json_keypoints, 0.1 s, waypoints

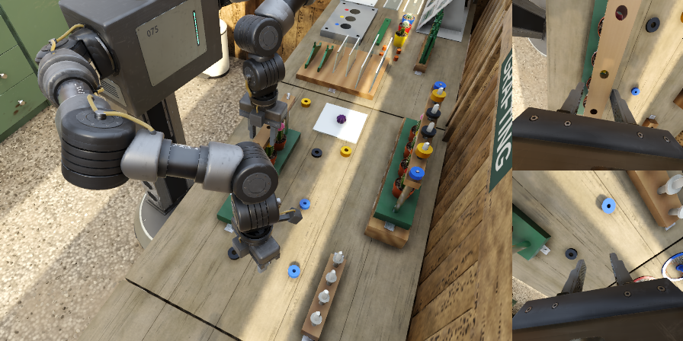R 605 -272 111, -1 1 -100, 95 -32 -1, 44. L 425 -5 166, 0 0 -100, 98 20 0, 48. Camera 818 -540 847, -38 49 -78, 79 61 0
{"right": {"points": [605.9, -272.3, 230.5, 574.8, -261.4, 110.7, 635.7, -282.0, 110.3]}, "left": {"points": [425.2, -5.4, 286.3, 458.7, 1.6, 166.2, 391.7, -12.3, 166.3]}}

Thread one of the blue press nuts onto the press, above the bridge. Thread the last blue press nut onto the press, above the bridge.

{"right": {"points": [621.7, -257.6, 218.3, 590.6, -246.7, 98.5, 651.5, -267.3, 98.1]}, "left": {"points": [426.9, -5.3, 308.1, 460.3, 1.2, 188.0, 393.2, -12.1, 188.2]}}
